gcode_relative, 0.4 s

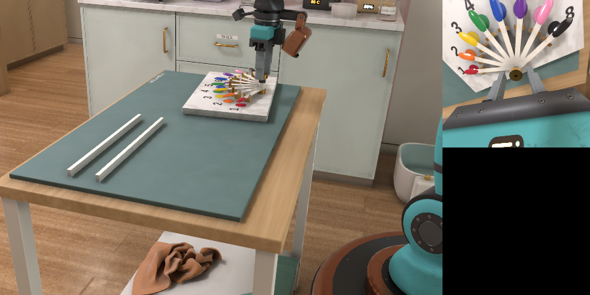R 512 -278 804, 0 0 -100, -9 -100 0, 44. Camera 254 881 1138, 27 -87 -42, -95 -31 4

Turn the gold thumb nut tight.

G91 G1 X0.3 Y0.0 Z42.7
